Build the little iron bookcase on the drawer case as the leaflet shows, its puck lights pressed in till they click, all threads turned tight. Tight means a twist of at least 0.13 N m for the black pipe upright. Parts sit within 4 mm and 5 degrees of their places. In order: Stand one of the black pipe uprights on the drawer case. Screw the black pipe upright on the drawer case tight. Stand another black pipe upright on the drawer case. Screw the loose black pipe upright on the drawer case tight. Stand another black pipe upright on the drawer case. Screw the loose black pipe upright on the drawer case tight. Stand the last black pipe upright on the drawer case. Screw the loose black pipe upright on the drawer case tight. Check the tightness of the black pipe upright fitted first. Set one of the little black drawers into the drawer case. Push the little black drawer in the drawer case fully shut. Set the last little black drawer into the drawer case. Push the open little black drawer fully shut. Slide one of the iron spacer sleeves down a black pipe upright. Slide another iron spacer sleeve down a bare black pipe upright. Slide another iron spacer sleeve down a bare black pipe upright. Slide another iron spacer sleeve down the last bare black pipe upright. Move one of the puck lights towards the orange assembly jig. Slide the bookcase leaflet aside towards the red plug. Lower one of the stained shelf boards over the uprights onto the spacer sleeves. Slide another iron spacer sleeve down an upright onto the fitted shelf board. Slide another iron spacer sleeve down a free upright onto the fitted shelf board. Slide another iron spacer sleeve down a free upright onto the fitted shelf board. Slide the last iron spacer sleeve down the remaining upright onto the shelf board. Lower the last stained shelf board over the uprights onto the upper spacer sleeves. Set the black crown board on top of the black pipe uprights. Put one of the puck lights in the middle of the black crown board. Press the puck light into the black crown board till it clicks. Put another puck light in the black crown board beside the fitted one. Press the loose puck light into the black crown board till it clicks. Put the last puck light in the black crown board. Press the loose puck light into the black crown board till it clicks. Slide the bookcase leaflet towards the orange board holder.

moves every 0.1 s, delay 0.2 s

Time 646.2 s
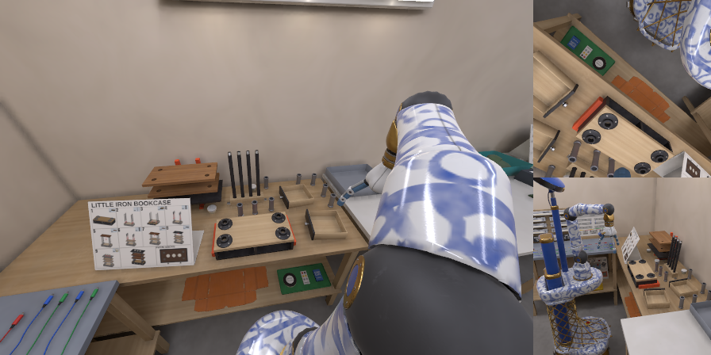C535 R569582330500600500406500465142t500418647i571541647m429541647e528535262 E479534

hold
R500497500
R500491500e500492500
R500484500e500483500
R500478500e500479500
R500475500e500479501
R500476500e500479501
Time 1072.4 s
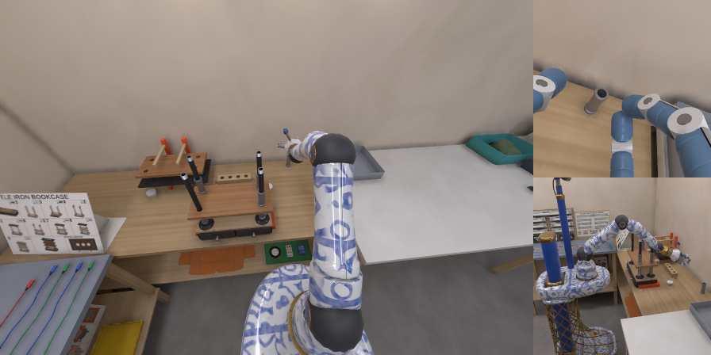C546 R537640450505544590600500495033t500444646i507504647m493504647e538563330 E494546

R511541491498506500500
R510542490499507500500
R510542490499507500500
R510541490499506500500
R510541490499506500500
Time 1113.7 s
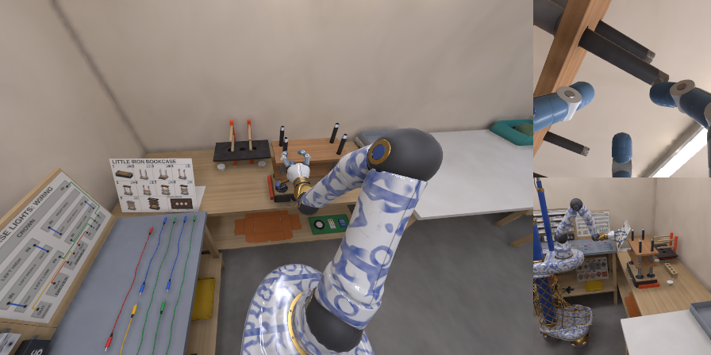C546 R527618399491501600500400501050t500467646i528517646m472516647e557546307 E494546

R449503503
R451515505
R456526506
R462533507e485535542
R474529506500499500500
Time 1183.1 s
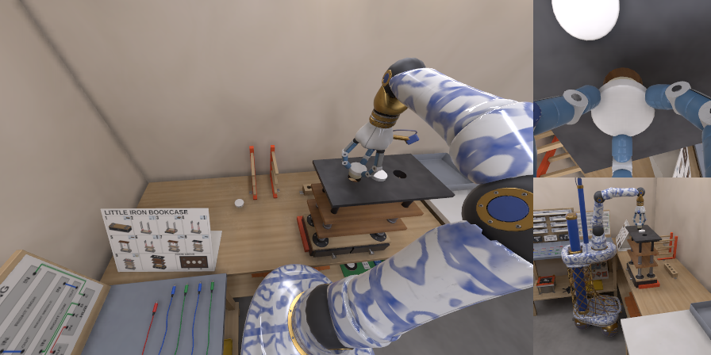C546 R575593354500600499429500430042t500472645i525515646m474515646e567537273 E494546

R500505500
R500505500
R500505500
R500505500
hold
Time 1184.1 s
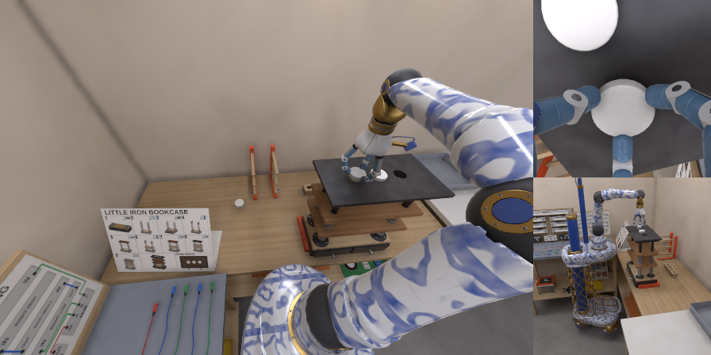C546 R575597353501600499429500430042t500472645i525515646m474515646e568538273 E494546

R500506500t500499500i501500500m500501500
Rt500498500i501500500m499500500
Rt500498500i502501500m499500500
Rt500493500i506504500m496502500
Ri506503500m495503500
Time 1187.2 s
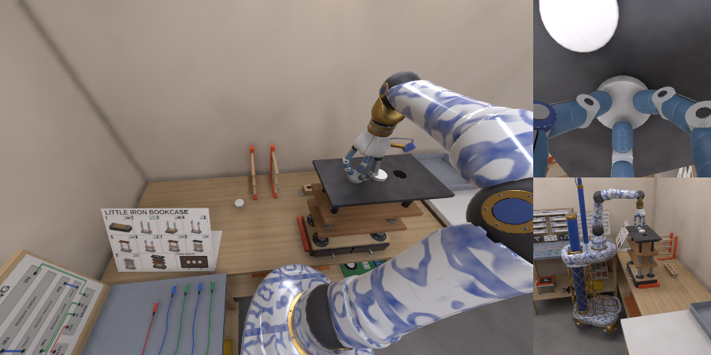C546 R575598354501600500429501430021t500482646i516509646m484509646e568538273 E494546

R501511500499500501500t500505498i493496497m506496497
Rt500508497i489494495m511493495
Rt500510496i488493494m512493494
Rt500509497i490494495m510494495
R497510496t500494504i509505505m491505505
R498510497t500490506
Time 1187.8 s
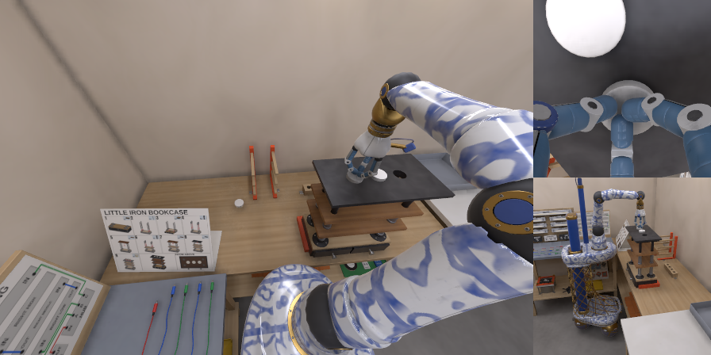C546 R576599354501600501429501430002t500487642i507504641m494503641e568538272 E494546

R498510498t500487507i510507505m490507505
Rt500487507i510507505m489507505
Rt500486508i511508506m489508506
Rt500484508i512508506m488509506
R500511499t500480508i515510506m485511506
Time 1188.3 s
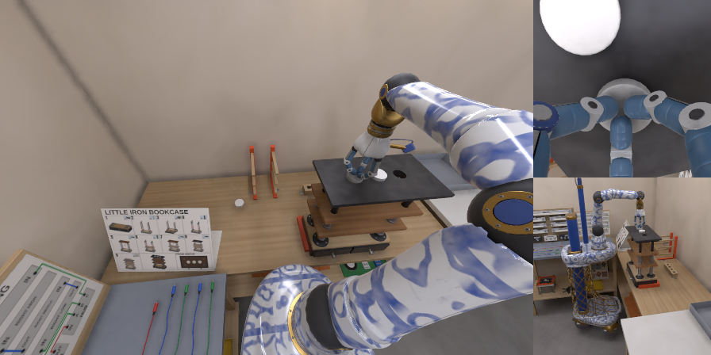C546 R576599354501600501429501430008t500488643i510505643m490505643e568538273 E494546

R500506500t500472506i522514505m478514505
R500499501t500463505i529518504m471518504
R499487503t500458502i532520501m468520501
R494475504t500484498i516510499m469518498
R479474510500501500500t500504497i501500498m495502498
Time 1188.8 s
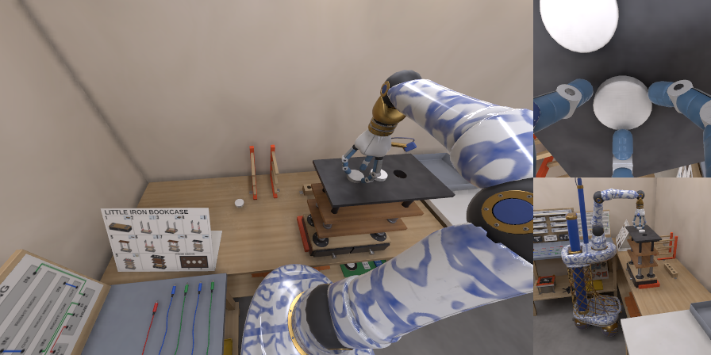C546 R575597354500600500429500430062t500458649i533519648m469519648e568538272 E494546

R465481517500503500500t500512498i493495499m508495499
R456488523500504500500m512492501
R452495524500504500500t500504500
R451501523500504500500
R451506522501505501500m502499500
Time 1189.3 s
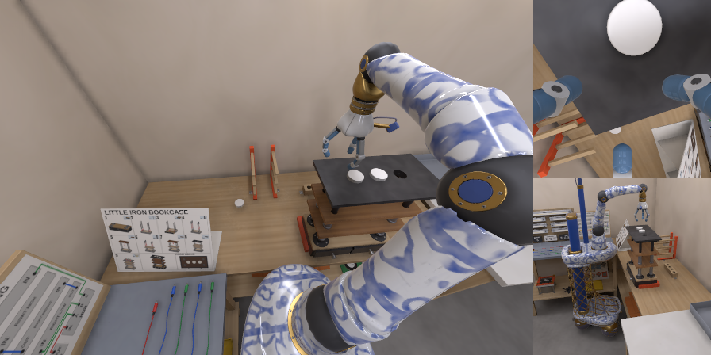C546 R559586362501600500426500433072t500457646i538522646m461523647e564537280 E494546

R452514521501506501500
R455522519501506501500
R458530516501506501500
R461535514501507501500e496508521
R464538512501508501500e497510522
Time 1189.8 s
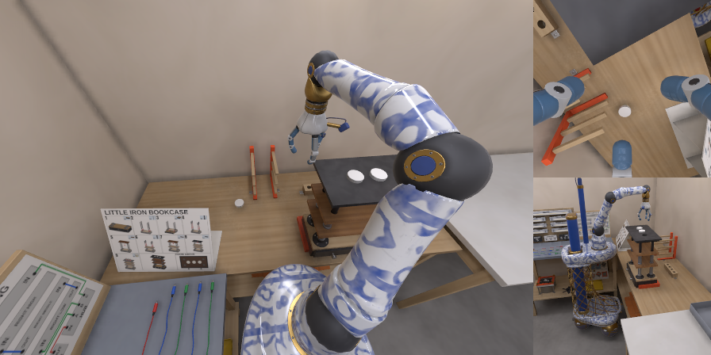C546 R533594373500600500419500441068t500458646i537521646m463521647e560541295 E494546

R465540512501508501500
R465540511501507501500
R466541512502507501500
R466541512502507501500
R466541512501508501500
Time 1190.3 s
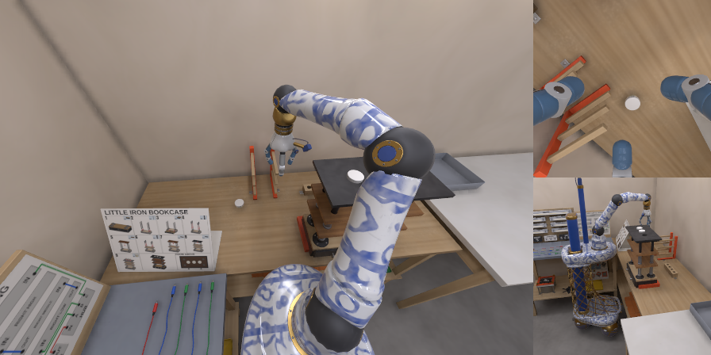C546 R514615380500600500412500453068t500458646i537521646m464521647e556546309 E494546

R466541511501508501500
R466540511501507501500
R466540512501507501500
R466541512502508501500
R466541512502508501500e478526523
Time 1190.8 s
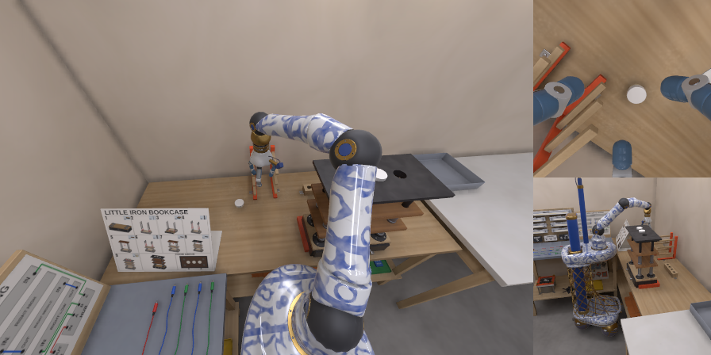C546 R494637386499600501406500466068t500458646i537521646m464521647e547556323 E494546

R466540512501507501500e477529523
R466541512501507501500e474530521
R467541512502508501500
R469542512502508501500
R472543511501509501500
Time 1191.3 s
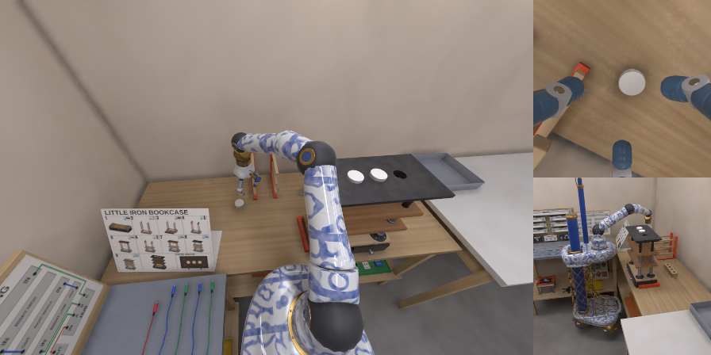C546 R475660393499600502402500480068t500458646i537521646m464521647e533571336 E494546

R478545510501509502500
R487544507501509501500
R494535505502508501500
R498523504502506501500
R501511502
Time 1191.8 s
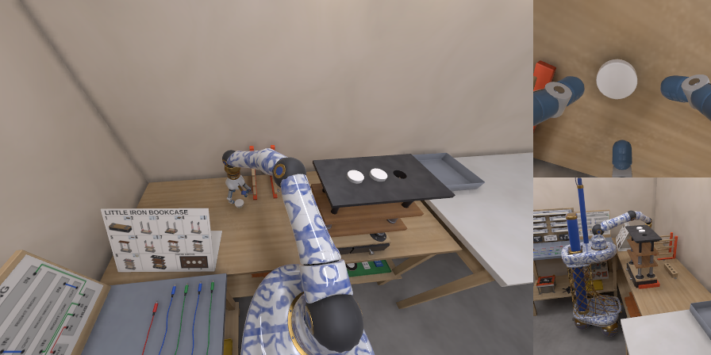C546 R463683397499600502400499496068t500458646i537521646m464521647e518589342 E494546

hold
R501500500
hold
R501500500
R501503501
R502507502
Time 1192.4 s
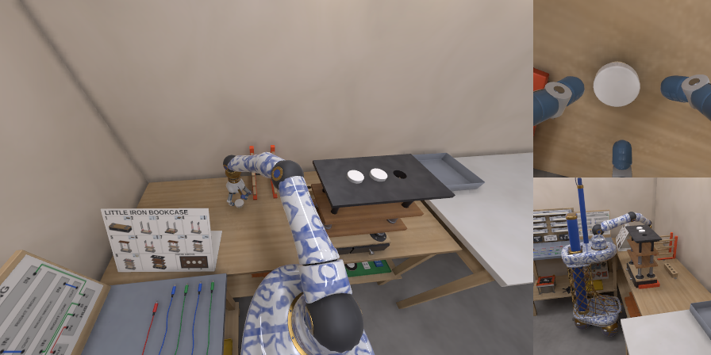C546 R463688398498600504400498500068t500458646i537521646m464521647e517593343 E494546

R503514502500500501500
R503518503
R502520502
R500520501
R500515500
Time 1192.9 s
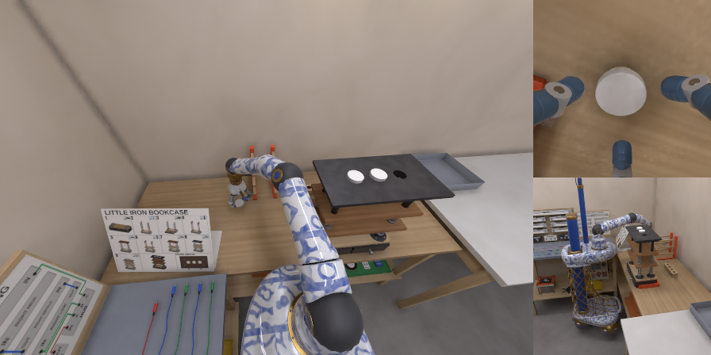C546 R464693399497600504400497500068t500458646i537521646m464521647e517596344 E494546

R500509501
R500504500
hold
hold
Rt500503500i498499500m503498500
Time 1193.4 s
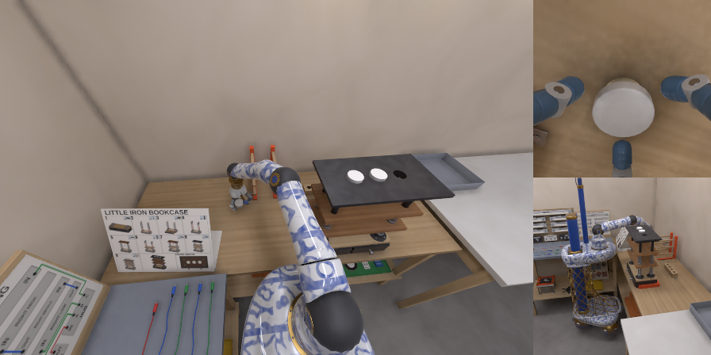C546 R464700399497600504400497500068t500458646i537521646m464521647e516601345 E494546

R500500500t500508500i493496500m508496500
Rt500512500i490494500m511494500
Rt500512500i490494500m511494500
Rt500511500i490494500m510494500
Rt500501500i497498500m501499499
Rt500513495i484491493m517490492
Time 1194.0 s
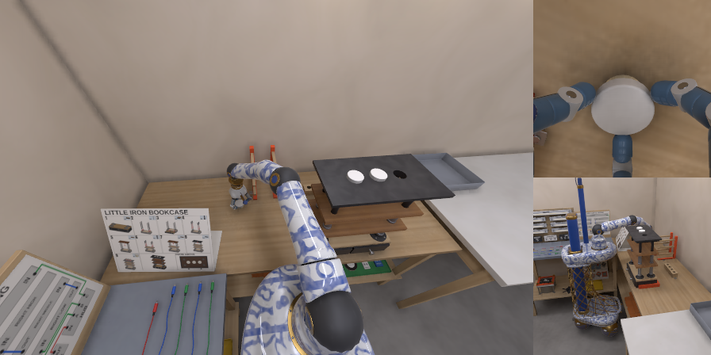C546 R464700399497600504400497500047t500469647i528516647m473516647e516601345 E494546

Rt500525487i469482481m532481480
R500500500500501500500t500535480i459477470m541476469
R500499500t500533481i460477471
R500493500498500499500t500532482m540477470
R501484500496500498500
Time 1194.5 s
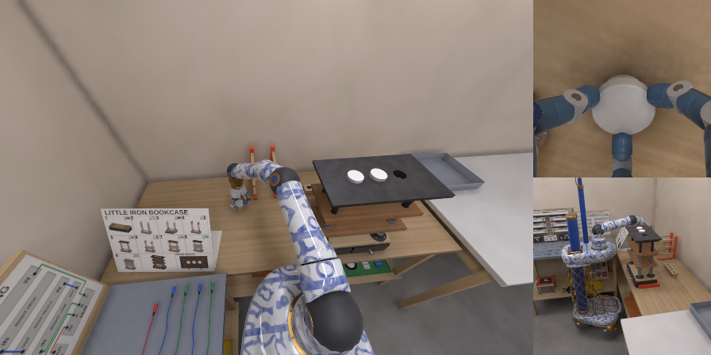C546 R464701399497600504400497500042t500472646i526516646m475515646e516601345 E494546

R502472500497500498500t500531483e503492499
R505462498
R512455496
R516450494500501500500
R519448493499502500500
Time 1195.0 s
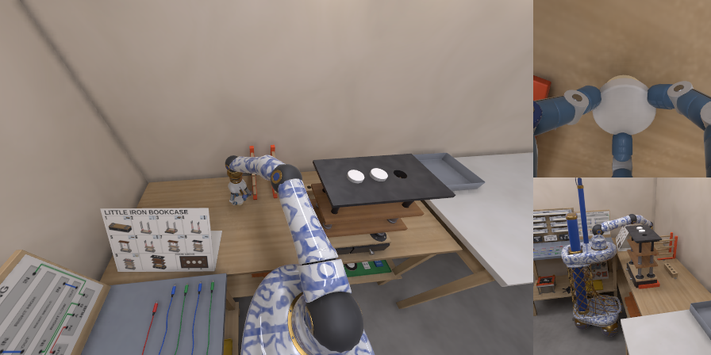C546 R465689399500600500400500501042t500473645i526516646m475515646e518596344 E494546

R519448493499502500500
R520448493499502499500
R520448493499502499500
R519448493499502500500
R519448493499502500500e517474484
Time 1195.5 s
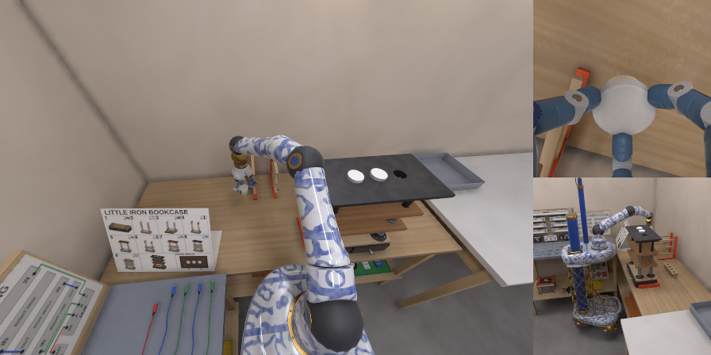C546 R475661395500600501400500504042t500473645i526516646m475515646e528575338 E494546

R520448492499502500500i461475471m541478471e515476484
R520448493499502500500e512478482
R520449493500503499500e510480482
R521449493500503499500
R524451492499504500500
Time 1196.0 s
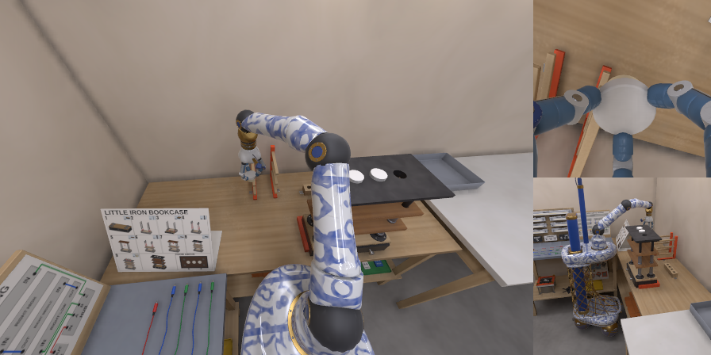C546 R485633391499600500400499508042t500473645i526515646m475515646e536560328 E494546

R527452492499505500500
R531455492499506499500
R535459491499508499500
R540463491500510500500
R544467490500511500500
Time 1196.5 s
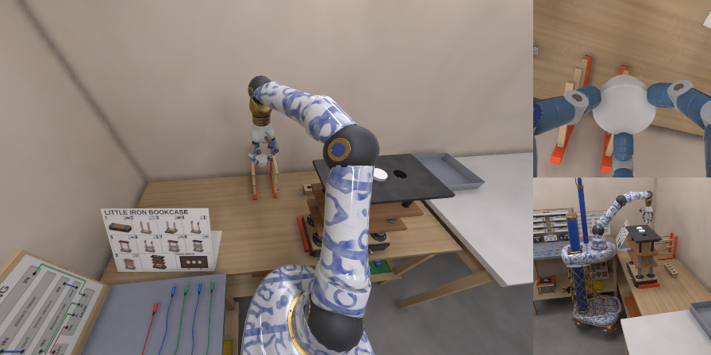C546 R499607387500600501401500516042t500473645i526515646m476515646e541550317 E494546

R547473489500513499500
R549478490499515499500
R552483490499516500500
R553488489500516499500
R554492489500517499500e513493481
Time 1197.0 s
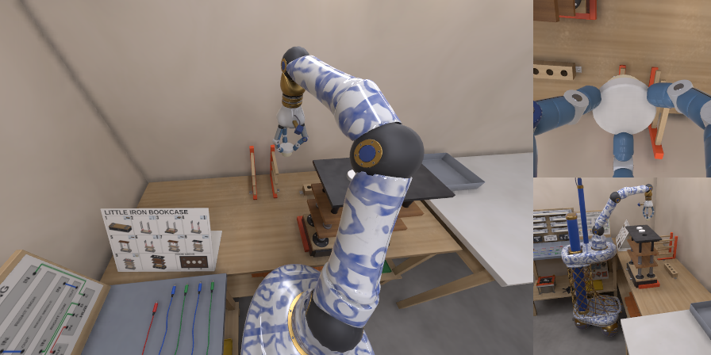C546 R523590381500600501408500538042t500473645i527515646m476515646e548542305 E494546

R554493489500517499500e513495485
R554495490500517499500
R554495490500517499500
R554495490500517499500i460477470m539477471
R554495490501517499500
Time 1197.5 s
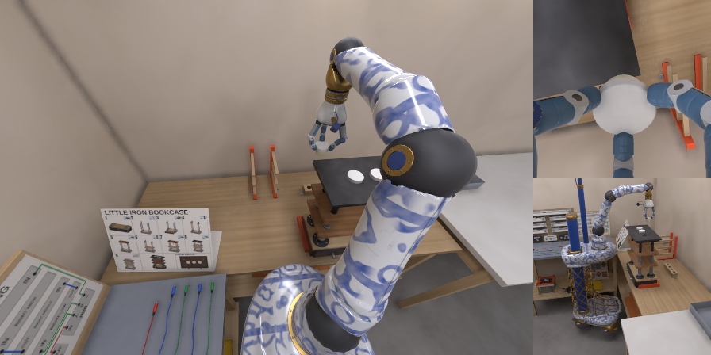C546 R552586375501600501424500565042t500473645i527515646m476515646e554539294 E494546

R553495489501517499500
R553494489500517500500
R554495490500517500500
R555496490500518499500
R554497489501518499500
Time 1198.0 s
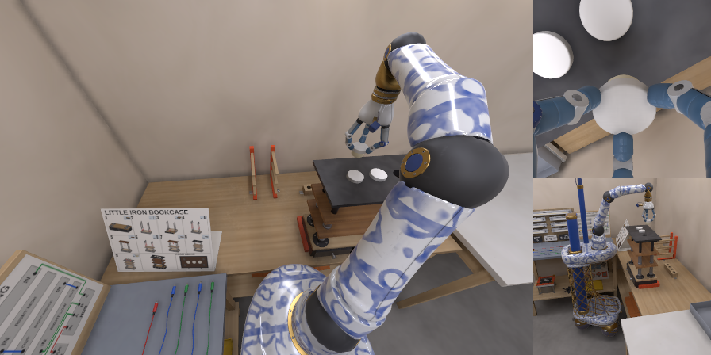C546 R582583370502600502449499586042t500473645i526516646m475515646e561539292 E494546

R549498490501516499500
R531499493500510499500
hold
hold
hold
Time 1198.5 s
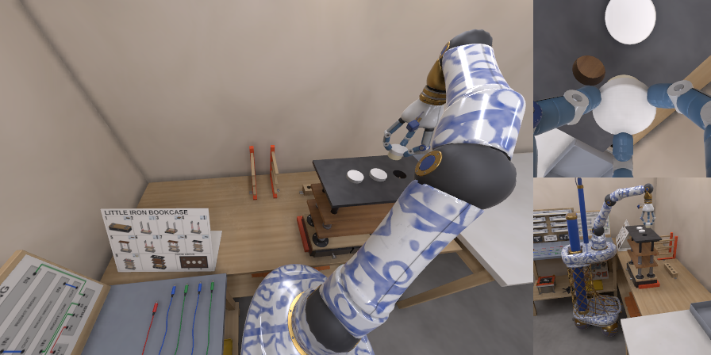C546 R607582364502600502475498597042t500473645i526516646m475515646e569544294 E494546

R518510494500507500500e509503496
R533519489501514500500
R529520489501512500500
R515516492501508500500
R505508496
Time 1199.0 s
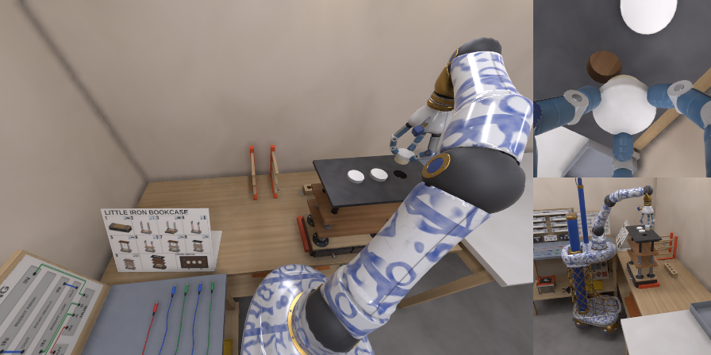C546 R615586362503600502486498599042t500473645i526516646m475515646e573545293 E494546

R502502499
hold
hold
R494502495
R489504491499500501500
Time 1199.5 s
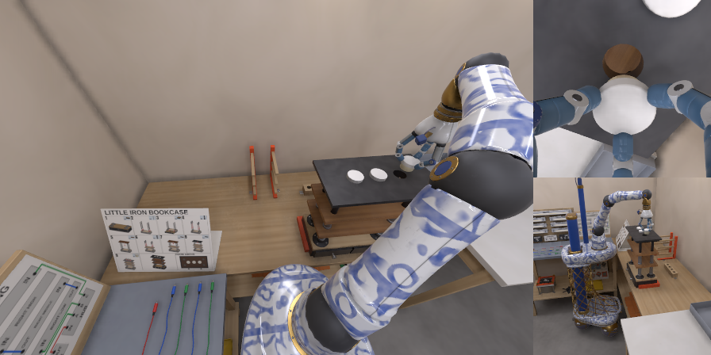C546 R619590360503600503493497600042t500473645i526516646m475515646e574545291 E494546

R488505492
R492506495500500502500
R496505497
R499504499
R500505500
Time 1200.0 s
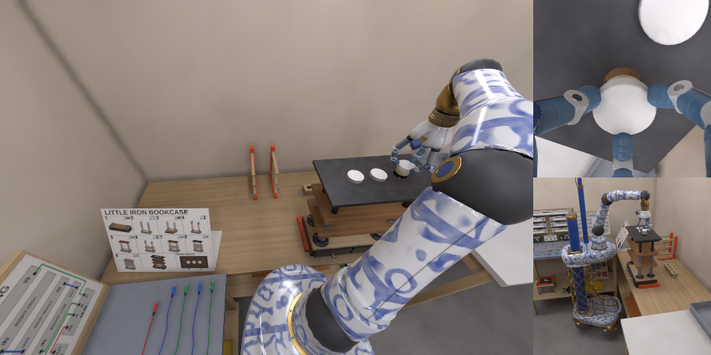C546 R615593357502600503493498600042t500473645i526516646m475515646e570542288 E494546

R500505500
R500505500
R500505500
hold
hold
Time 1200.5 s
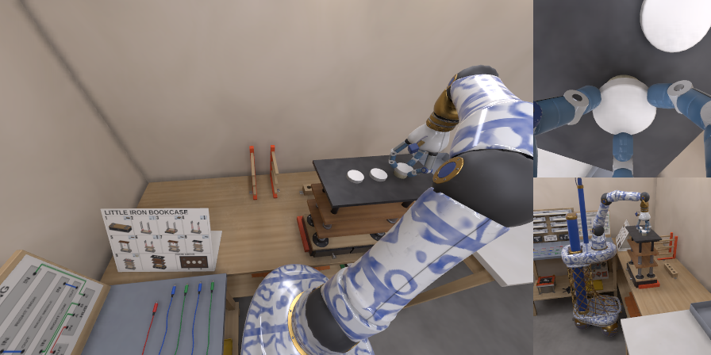C546 R614596357501600503493497600042t500473645i526516646m475515646e570542287 E494546

hold
R500504500t500516493i477487488m523487489
R500507500t500501500i499500500m501500500
R500507500t500499500i501500500m499500500
R499505500t500499500i501501500m499500500
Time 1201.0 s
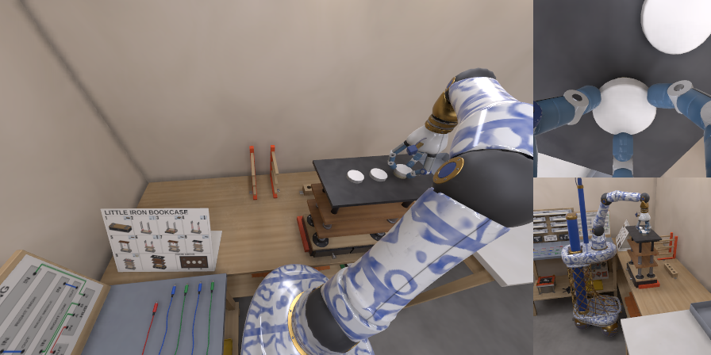C546 R614597357501600503493498600042t500473646i526516646m475515646e570541287 E494546

R499503500t500499500i501500500m499500500
Rt500498500i501501500m499501500
R500500500t500493500i505503500m494503500
Rt500492500i504502500m494503500
hold
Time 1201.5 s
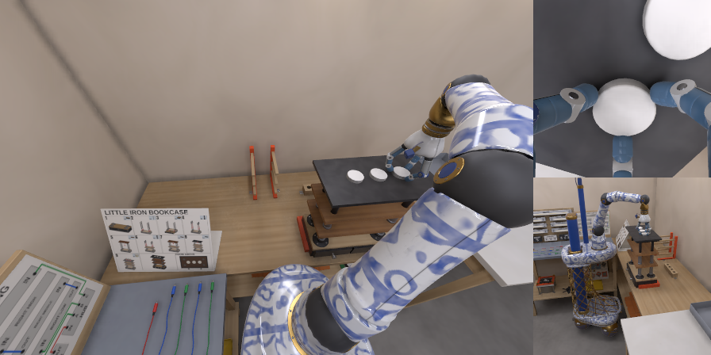C546 R614600357501600503493497600048t500470646i529517647m472517647e570541287 E494546

R500499500m499500500
R500495500
R500492500
R500490500
R500490500
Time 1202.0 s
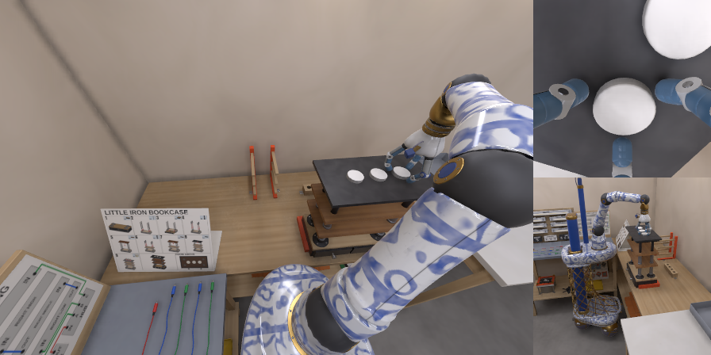C546 R614599357501600503493498600060t500462646i533519647m467519647e570541287 E494546

R500494500
hold
hold
Rt500505501i495497500m505497500
Rt500510501i490494500m510494500
Rt500511500i490494500m511494500
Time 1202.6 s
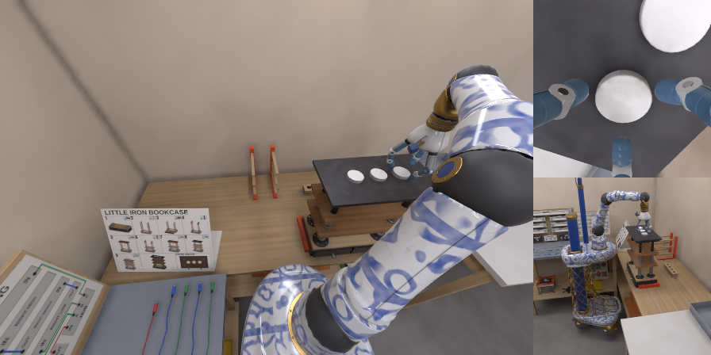C546 R614595357501600503493497600060t500462646i533519647m467519647e570541287 E494546

Rt500513500i489494500m511494500
Rt500504498i495497498m505497498
Rt500515494i482489491m518489491
R500500500500501500500t500504500i497498500m503498500
Rt500500502
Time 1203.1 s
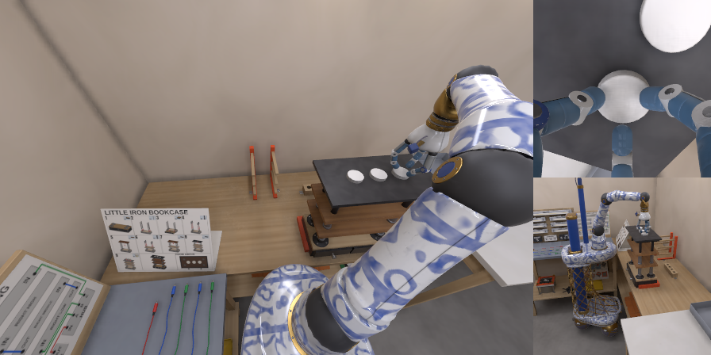C546 R614595357501600503493497600031t500477646i520512646m480512647e570541287 E494546

R500501500500500500500t500497502i502501502m498501502
R500503500t500513494i484491491m516491491
R500506500t500501501i501501501m499501501
R500507500t500503499i496498498m504498498
R500508500t500493504i509505505m491506505
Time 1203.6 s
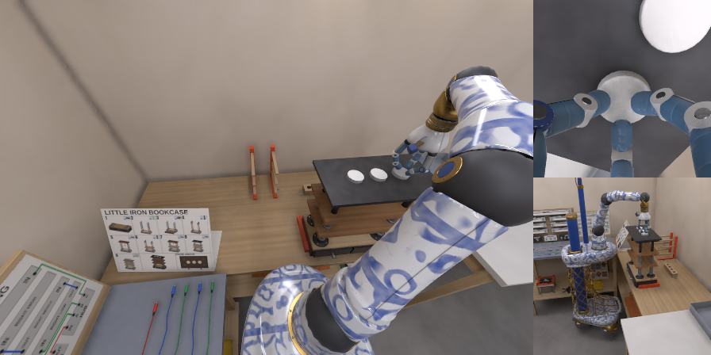C546 R614596357501600503494498600013t500483645i512507644m489506644e570541287 E494546

R500508500
R500508501t500493503
R500509501t500492504i507503503m493503503
R500509501t500490504i507504503m493503503
Rt500489505i509504504m492504504
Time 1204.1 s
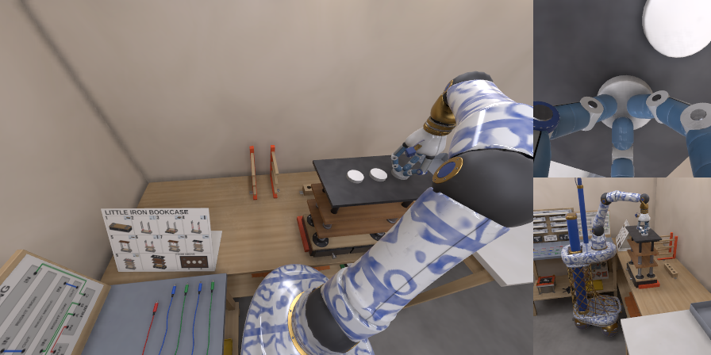C546 R615598357502600503494497600011t500487644i511507644m489507644e570541287 E494546

Rt500488505i510505504m491504504
Rt500487506i510505505m490505504
Rt500486506i511506505m489505504
R500511501t500485506i512506505m488506504
R500513501t500484506i512507505m489506504
R500514501t500483507i513507506m489506505
Rt500482507i513508506m489506505
Rt500481507i514508506
Rt500480507i515509506m488507505
